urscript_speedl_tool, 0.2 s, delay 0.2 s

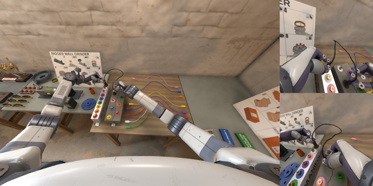R -200 555 473, -75 66 5, 4 -3 100, 0, tips 17 36 124, 16 53 125, 7 45 63, -10 43 55, -22 42 51. L -296 535 548, 79 61 -5, -4 -3 -100, 0, tips 18 -35 126, 24 -51 126, 7 -45 62, -10 -43 56, -22 -41 51. Base. Head 0 52. Camera 654, 0 78 62, 100 0 0

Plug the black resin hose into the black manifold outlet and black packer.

speedl(in_tool([-0.003, 0.000, -0.033, 0.00, 0.00, 0.00]), a=5) # right
rq_move(255) # right
set_thumb([-0.004, -0.077, 0.017]) # right
set_index([-0.011, 0.087, 0.020]) # right
set_middle([0.000, -0.009, 0.032]) # right
set_ring([0.002, -0.006, 0.026]) # right
set_little([0.002, -0.007, 0.031]) # right
speedl(in_tool([0.002, 0.000, -0.030, 0.00, 0.00, 0.00]), a=5) # left
rq_move(226) # left
set_thumb([-0.004, 0.029, -0.002]) # left
set_index([-0.010, -0.041, -0.002]) # left
set_middle([-0.002, 0.000, 0.016]) # left
set_ring([0.000, -0.002, 0.011]) # left
set_little([0.000, 0.002, 0.008]) # left
set_base([0.000, 0.000, 0.00])
set_head([0.00, 0.00])
